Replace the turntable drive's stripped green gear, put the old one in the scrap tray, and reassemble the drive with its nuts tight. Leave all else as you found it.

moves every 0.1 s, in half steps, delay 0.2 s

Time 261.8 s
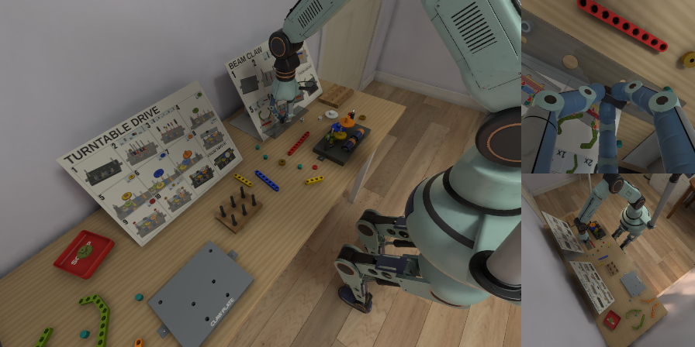C549 R519624429499600501435500424009t500488646i511506646m488506646e569510384

R617496483
R619500483
R607500484
R596500487
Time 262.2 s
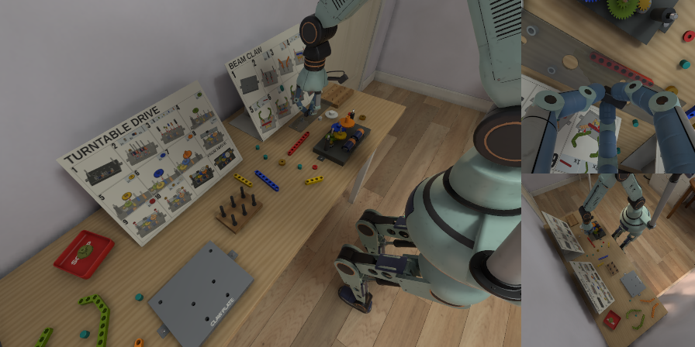C549 R541623425499600501435500424009t500488646i511506646m488506646e582499378

R576506490
R558510492i482493489m517493490
R534514496
R518514498
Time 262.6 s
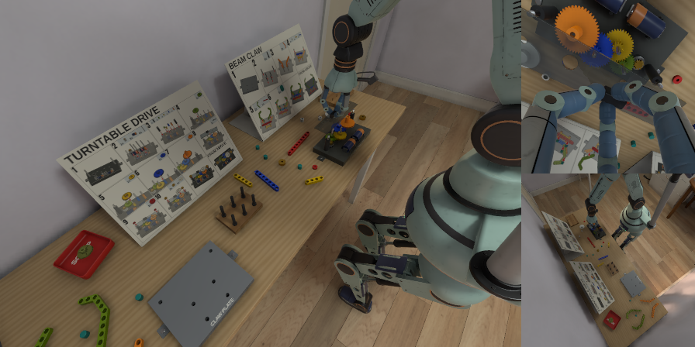C549 R559624423500600500435500424009t500488646i511506646m488506646e589495376

R506510499
R502504500
hold
hold
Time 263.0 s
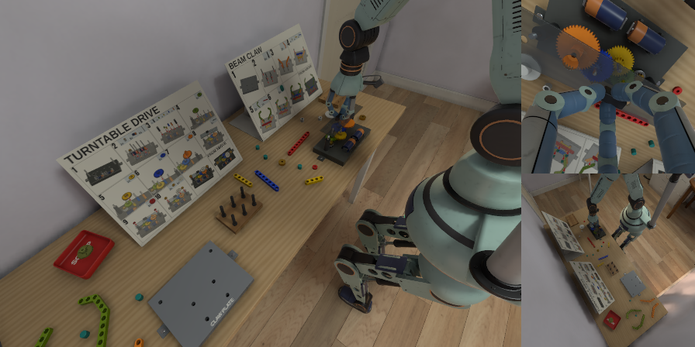C549 R561626423500600500435500424009t500488646i511506646m488506646e589495376

R500506502498498499500
R502512501497496497500
R502512501
R500508502
R500506500
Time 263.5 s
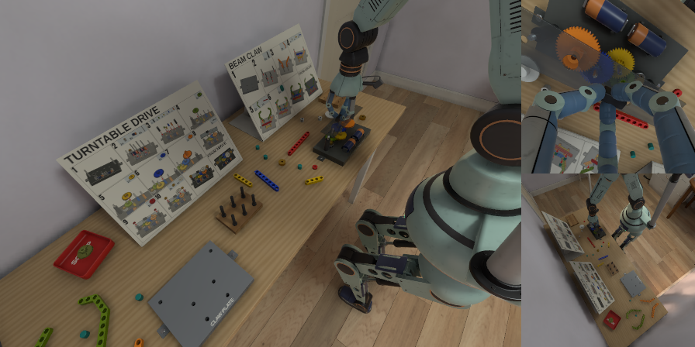C549 R561628423502600499437500423009t500488646i511506646m488506646e588497378

R500506500
R500508500
R500508500
R500508502t500510495m518493490
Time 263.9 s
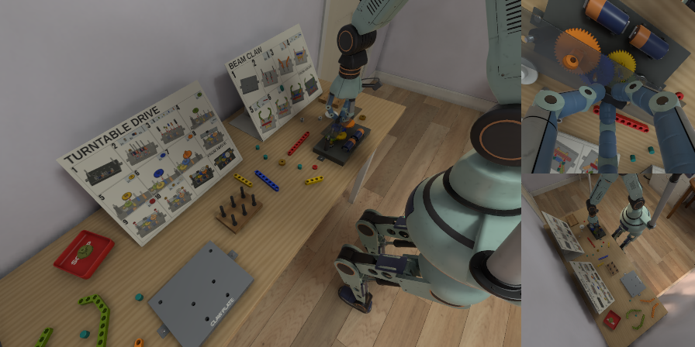C549 R561629423502600499437500423009t500488646i511506646m488506646e587497379

R501508504
R500506502
R500504500
R501504496
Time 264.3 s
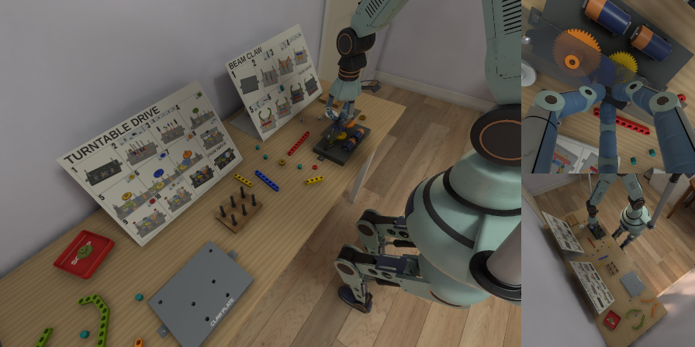C549 R561631423502600499437500423009t500489646i511507646m489507646e586498380

R501506494
hold
hold
hold
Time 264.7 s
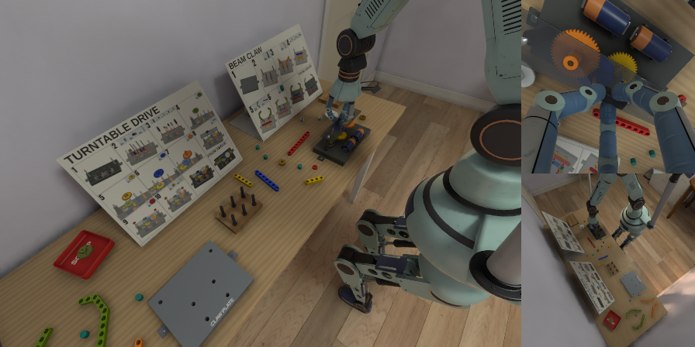C549 R561632423502600499437500423009t500488646i511507646m488506646e586498380

R500496500
R499492502t500509495i481493489m518494490
R497494503
R496500501
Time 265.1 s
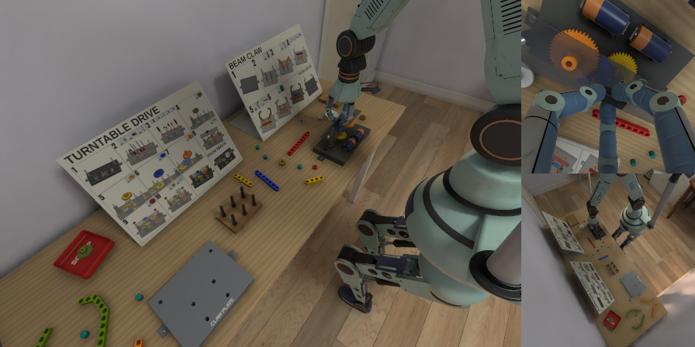C549 R561632423502600499437500423009t500488646i511507646m488507646e586498380

hold
R502502500
R504504501
R506504501
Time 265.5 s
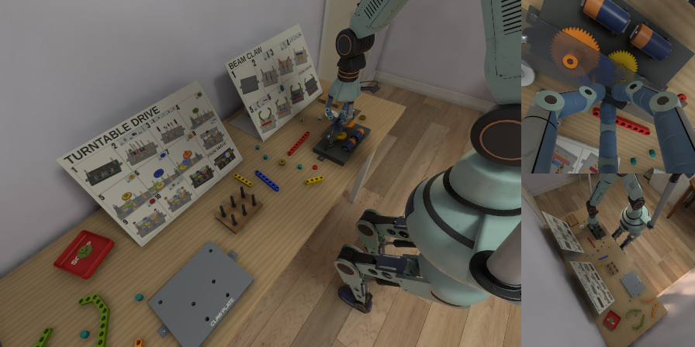C549 R561631423502600499437500423009t500488646i511507646m488507646e586498380

hold
hold
hold
R500506500
